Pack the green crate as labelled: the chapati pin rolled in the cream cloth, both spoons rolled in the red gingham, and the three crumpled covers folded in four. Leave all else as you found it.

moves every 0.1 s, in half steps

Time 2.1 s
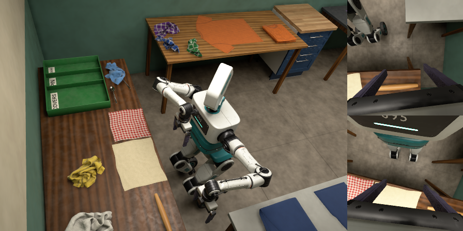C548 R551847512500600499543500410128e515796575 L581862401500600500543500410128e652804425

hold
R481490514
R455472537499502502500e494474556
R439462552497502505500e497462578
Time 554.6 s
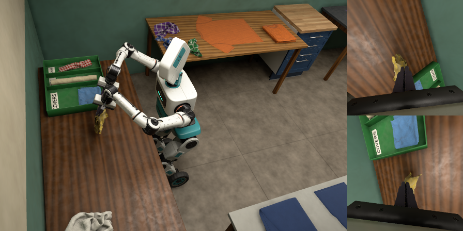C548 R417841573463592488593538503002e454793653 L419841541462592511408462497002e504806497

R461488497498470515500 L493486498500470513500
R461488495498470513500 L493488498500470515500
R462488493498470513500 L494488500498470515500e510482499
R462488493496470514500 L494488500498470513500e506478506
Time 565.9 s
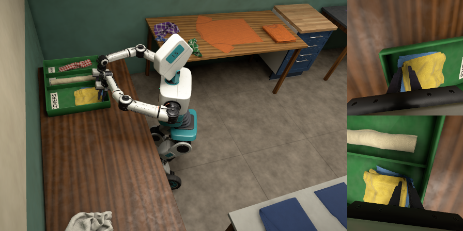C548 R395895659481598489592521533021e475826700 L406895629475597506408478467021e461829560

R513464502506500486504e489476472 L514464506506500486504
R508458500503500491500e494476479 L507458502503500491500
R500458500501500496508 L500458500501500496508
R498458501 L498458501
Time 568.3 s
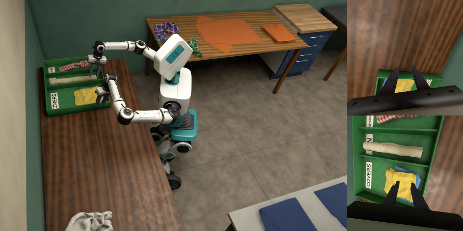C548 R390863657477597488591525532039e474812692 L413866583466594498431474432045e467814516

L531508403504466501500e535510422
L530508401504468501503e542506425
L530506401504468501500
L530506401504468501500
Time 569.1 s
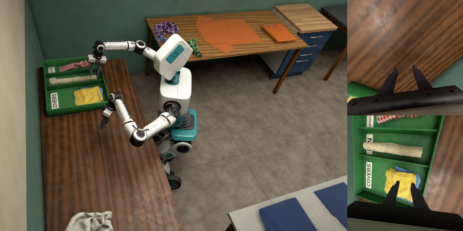C548 R390863657477597488591525532039e474812692 L427869539467594489474480406051e489820484

L528508401504468501500
L528508401504468501500
L531508403505468503500
L531506403505468503504
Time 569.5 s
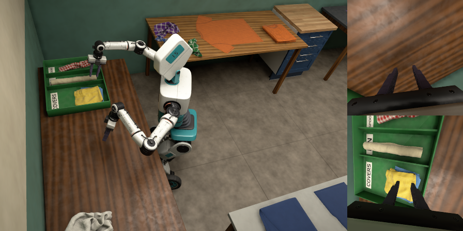C548 R390863657477597488591525532039e474812692 L433870516468594485499484401051e505825474

L531506403504466501500
L531508403504466501505
L529508403502468501500
L528506401503468503500
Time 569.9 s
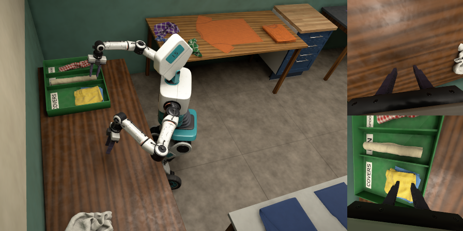C548 R390863657477597488591525532039e474812692 L440872495471594481524488404056e521829468

L530506401505468503500
L531508403505468503503
L531508403504468501500
L531506403504468501500e541512498
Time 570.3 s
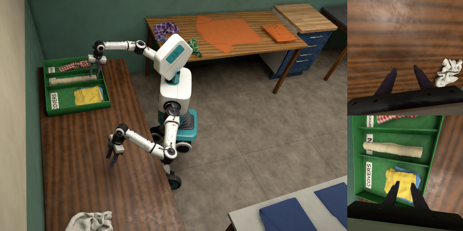C548 R390863657477597488591525532039e474812692 L447874473475594479547493412059e533831467

Re498502499 L531506403503468503500e535516500
L531506403503468503503
L531508403505468503500
L531510403504466501500
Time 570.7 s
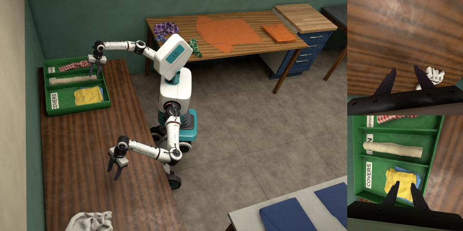C548 R390863657477597488591525532039e474812692 L454875451478595477568497426062e540834467

L532506405503468503500
L529506412503470503500
L518504444501482502500
L503500482498494501500
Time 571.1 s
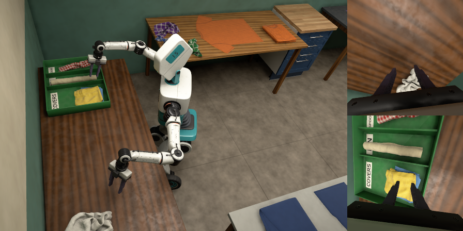C548 R390863657477597488591525532039e474812692 L460877433482595476581501442062e542834467

hold
L499500502
hold
hold
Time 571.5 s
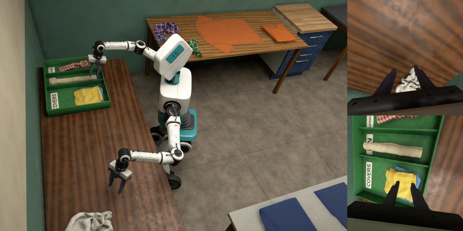C548 R390863657477597488591525532039e474812692 L460877433482595475582500442062e542834467

L497512478501514498503
L497524455503526497504
L496530447503530497500
L497530449503530497506
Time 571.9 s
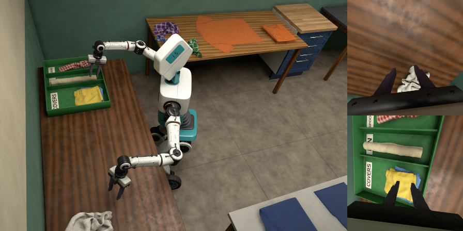C548 R390863657477597488591525532039e474812692 L459881425480596480571500430062e540833467

L497530449501530498500
L496530447501530498500
L496528447501530498500
L498526453501528498500
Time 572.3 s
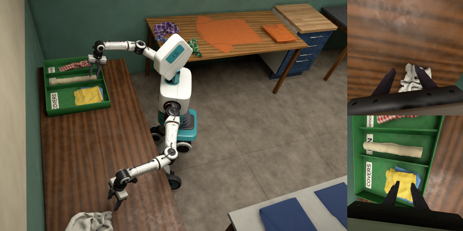C548 R390863657477597488591525532039e474812692 L458888413478597487553500415068e532832467

L499516471499518498500
hold
L501500498
hold
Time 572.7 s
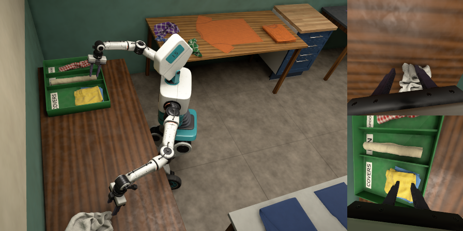C548 R390863657477597488591525532039e474812692 L458890410478597489546500411068e529831467

L499502498499500498479
L490514495501500498500
L480528489503500495460
L476534484502500493460
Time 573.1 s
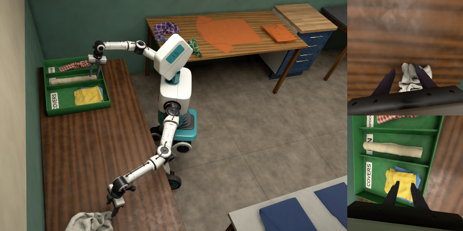C548 R390863657477597488591525532039e474812692 L456893408480598490546500411068e522831468

L477530486503500495460
L487518491501500498478
hold
hold
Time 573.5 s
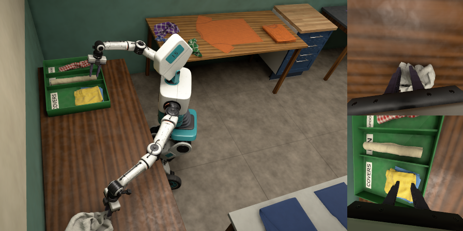C548 R389863657477597488591525532039e474812692 L453897406483598491546500411025e512831471

hold
hold
hold
L502494499501510498497
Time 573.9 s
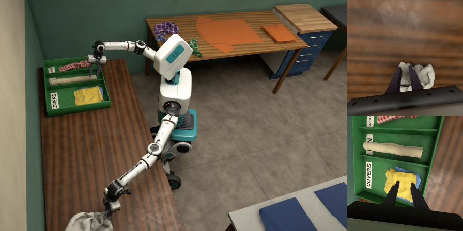C548 R390863657477597488591525532039e474812692 L453897406483598491545500411022e512831471

L502490501501522498500
L501488504501528498500
L503488503499526498500
L501496510500516500500
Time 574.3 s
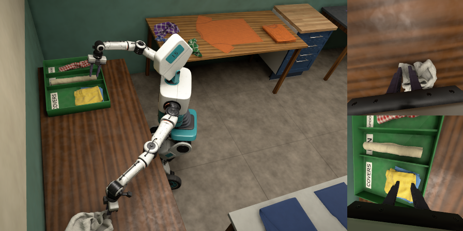C548 R389863657477597488591525532039e474812692 L453895407483598495527500404022e506830473

L505506517
L505514515
L502518506
L498512501
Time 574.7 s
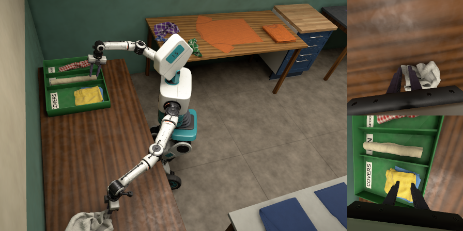C548 R390863657477597488591525532039e474812692 L454898409483598495526500404022e514831470

hold
L500500500
hold
L500502500
L498506501
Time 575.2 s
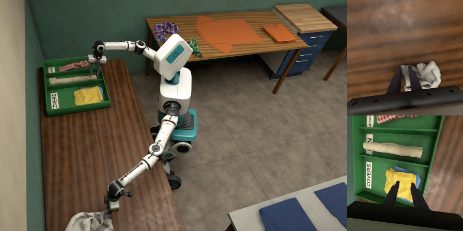C548 R390863657477597488591525532039e474812692 L454898409483598495527500404022e514831470

L496508501
L496510501
L496512501
L498512501
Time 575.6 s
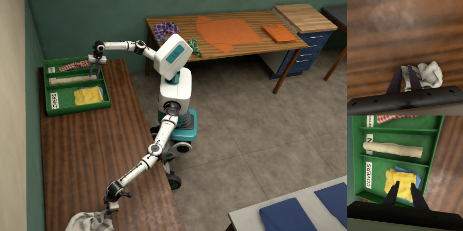C548 R390863657477597488591525532039e474812692 L453900409483598495527500404022e513832470

L498510501500500500497
L499510498500500500508
L499510498
hold
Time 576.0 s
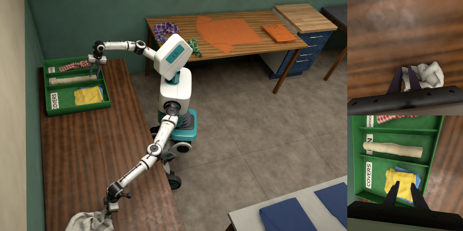C548 R390863657477597488591525532039e474812692 L453902409483598495527500404020e512833471

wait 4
L500504500
L500506500500500500496
hold
hold
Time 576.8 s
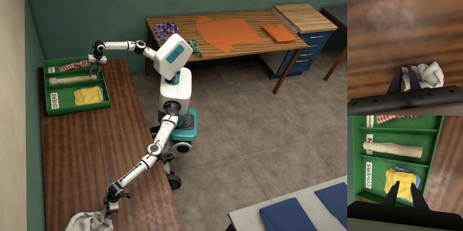C548 R390863657477597488591525532039e474812692 L453902409483598495527500404019e512833471

hold
hold
hold
L501506502502500499496
hold
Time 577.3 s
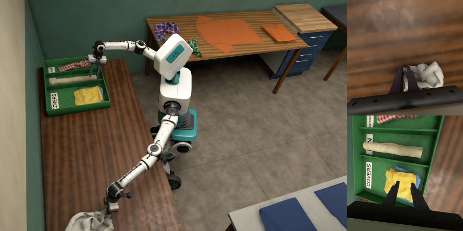C548 R390863657477597488591525532039e474812692 L453902409483598495527500404013e512833471

hold
L498506501500500500496
hold
hold
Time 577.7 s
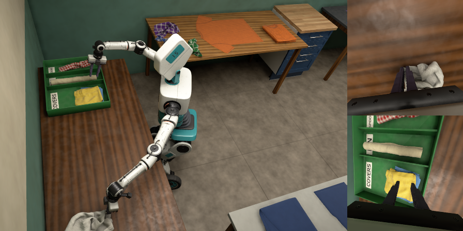C548 R390863657477597488591525532039e474812692 L453902409483598495527499404007e512833471

L501506502502500499497
hold
L500506500502500499506
hold
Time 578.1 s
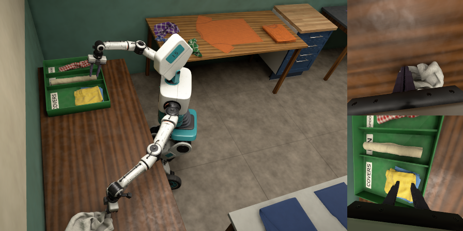C548 R390863657477597488591525532039e474812692 L453902409483598495527500404002e511833471

L501506502500500500500
hold
L500506500500500500495
hold
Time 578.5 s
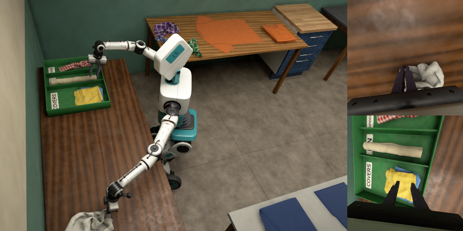C548 R390863657477597488591525532039e474812692 L453902410483598495527500404006e512833471

hold
hold
hold
hold
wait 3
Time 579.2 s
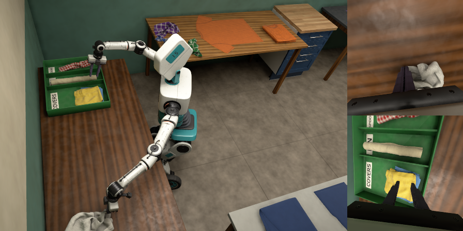C548 R390863657477597488591525532039e474812692 L453902409483598495527500404002e512833471

L502488501500500500500
L503470503499500502500
L504460505497500505500
L504456505497500505500
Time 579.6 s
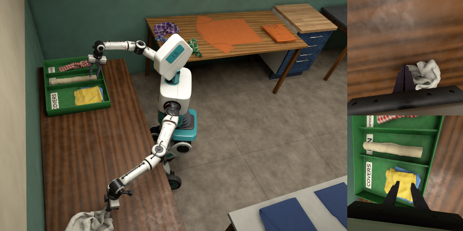C548 R390863657477597488591525532039e474812692 L453896410481598493527499404002e518832469

L500446508495498506500
L499432511492496507500
L499426511492496509500
L497426511492496509500
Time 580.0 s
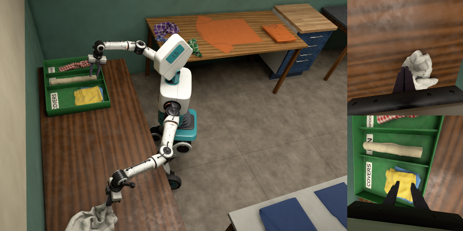C548 R390863657477597488591525532039e474812692 L453880412475596487530495405002e527831467

L495426512492494509500
L497426511492494509500
L498426513492496507500
L497430511494496506500
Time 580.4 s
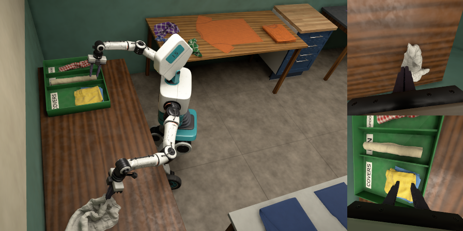C548 R390863657477597488591525532039e474812692 L453864415470593480534491406002e531830467

L498458507
L499488502499500502500
hold
hold
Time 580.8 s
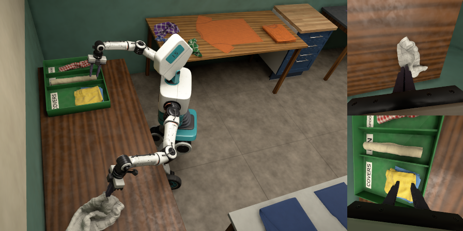C548 R390863657477597488591525532039e474812692 L453860416469593479535490407002e531830467

hold
hold
hold
hold
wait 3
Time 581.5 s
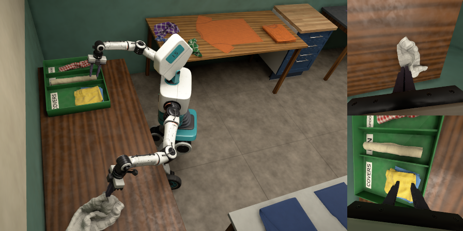C548 R390863657477597488591525532039e474812692 L453860416469593479535490407002e531830467

L496468507496496501500
L494436514493494504500
L493426519491494505500
L493428519493494504500
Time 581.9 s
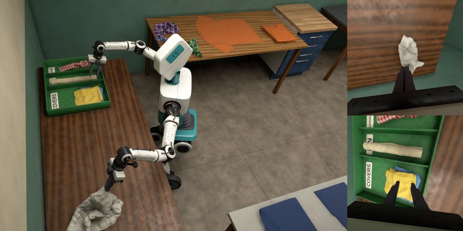C548 R390863657477597488591525532039e474812692 L451847419467590473539487409002e529829467

L493428519493494504500
L493428519491492505500
L493428519491492505500
L495430518494494506500e477476507
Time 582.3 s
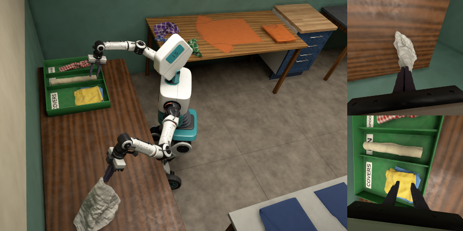C548 R390863657477597488591525532039e474812692 L450831423465587466544483412002e523826468

L499432523495494506500
L503436530498492507500
L502446533500494506500
L502452529500494506500e497476505
